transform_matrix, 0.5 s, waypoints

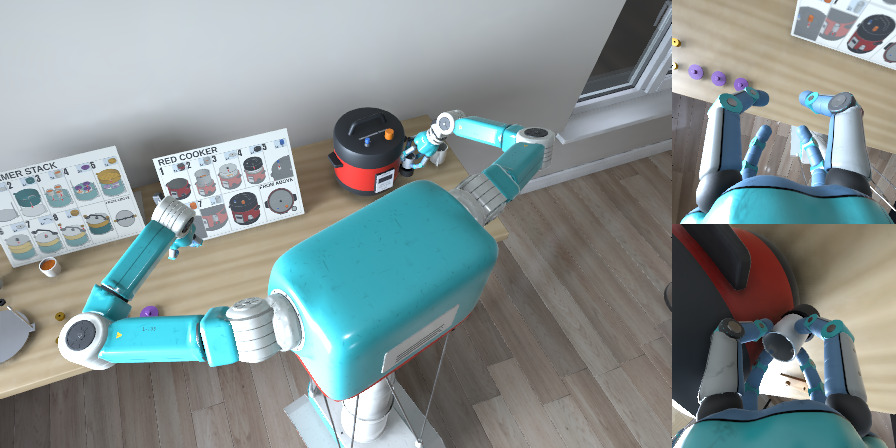R 459 -493 139, 39 32 -86, -92 20 -34, 36, tips 0 -25 123, 25 0 122, 0 25 123, -25 0 122. L 443 298 321, 42 1 -91, 66 -70 29, 48, tips 0 31 123, 30 0 123, 0 -31 123, -31 0 123. Base. Camera -376 372 1356, 49 -33 -80, -57 -82 -1
right matrix: -0.062 -0.918 0.391 0.459 -0.927 0.198 0.319 -0.493 -0.370 -0.343 -0.863 0.139; gripper: 0.036; thumb: 0.000 -0.025 0.123; index: 0.025 0.000 0.122; middle: 0.000 0.025 0.123; ring: -0.025 0.000 0.122
left matrix: 0.630 0.655 0.417 0.443 0.717 -0.697 0.010 0.298 0.297 0.292 -0.909 0.321; gripper: 0.048; thumb: 0.000 0.031 0.123; index: 0.030 0.000 0.123; middle: 0.000 -0.031 0.123; ring: -0.031 0.000 0.123
base: 0.000 0.000 0.000

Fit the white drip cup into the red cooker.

right matrix: -0.062 -0.918 0.391 0.458 -0.927 0.198 0.320 -0.492 -0.371 -0.343 -0.863 0.132; gripper: 0.022; thumb: 0.000 -0.012 0.117; index: 0.006 0.000 0.114; middle: 0.000 0.005 0.114; ring: -0.008 0.000 0.115
left middle: 0.000 -0.030 0.123; ring: -0.032 0.000 0.123
